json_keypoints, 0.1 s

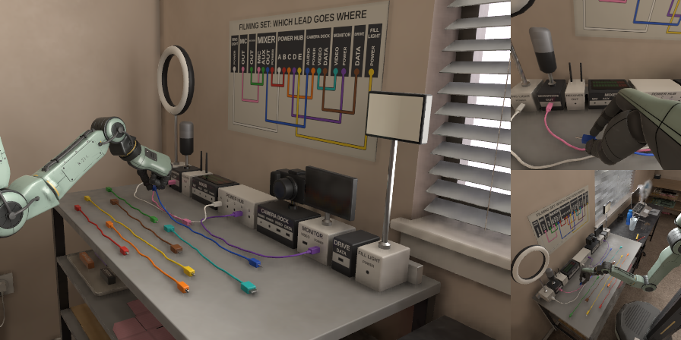R 538 317 866, 9 52 -85, 98 -21 -2, 1, tips 19 42 149, 22 68 150, 8 54 75, -14 52 67. Base. Camera 209 -1006 1217, 44 87 -22, 89 -45 3
{"arm": {"points": [526.5, 254.9, 968.5, 527.6, 319.0, 866.5, 547.7, 314.7, 866.1], "thumb": [19.3, 41.7, 148.7], "index": [21.8, 68.3, 150.3], "middle": [8.5, 54.3, 75.3], "ring": [-13.5, 51.6, 66.9]}, "base": [0.0, 0.0, 0.000]}

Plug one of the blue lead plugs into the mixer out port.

{"arm": {"points": [523.8, 249.5, 973.7, 535.6, 311.7, 871.3, 554.3, 304.6, 871.0], "thumb": [20.3, 56.7, 143.7], "index": [23.8, 53.3, 145.3], "middle": [8.5, 54.3, 75.2], "ring": [-13.5, 51.2, 66.9]}, "base": [0.1, 0.0, 0.000]}
